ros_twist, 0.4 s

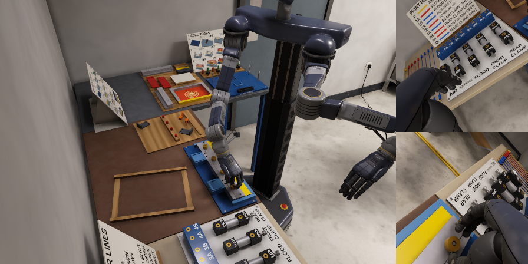R 513 138 77, 0 0 -100, 19 98 0, 33, tips 15 23 124, 23 71 125, 6 71 125, -10 40 66, -21 40 59. L 401 560 273, 0 0 -100, -92 38 0, 96, tips 15 12 123, 21 -106 124, 4 -106 125, -13 -107 122, -28 -104 102. Base. Camera 1257 632 1014, -58 -55 -60, -68 73 -1

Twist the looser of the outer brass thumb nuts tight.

right_twist: {linear: {x: 0.002, y: 0.001, z: -0.038}, angular: {x: 0.00, y: 0.00, z: 0.00}}
right_gripper: {position: 0.033}
right_thumb: {thumb_x: 0.000, thumb_y: 0.000, thumb_z: 0.000}
right_index: {index_x: 0.000, index_y: 0.000, index_z: 0.000}
right_middle: {middle_x: 0.000, middle_y: 0.000, middle_z: 0.000}
right_ring: {ring_x: 0.000, ring_y: 0.000, ring_z: 0.000}
right_little: {little_x: 0.000, little_y: 0.000, little_z: 0.000}
left_twist: {linear: {x: 0.000, y: 0.000, z: 0.000}, angular: {x: 0.00, y: 0.00, z: 0.00}}
left_gripper: {position: 0.096}
left_thumb: {thumb_x: 0.000, thumb_y: 0.000, thumb_z: 0.000}
left_index: {index_x: 0.000, index_y: 0.000, index_z: 0.000}
left_middle: {middle_x: 0.000, middle_y: 0.000, middle_z: 0.000}
left_ring: {ring_x: 0.000, ring_y: 0.000, ring_z: 0.000}
left_little: {little_x: 0.000, little_y: 0.000, little_z: 0.000}
cmd_vel: {linear: {x: 0.000, y: 0.000}, angular: {z: 0.000}}
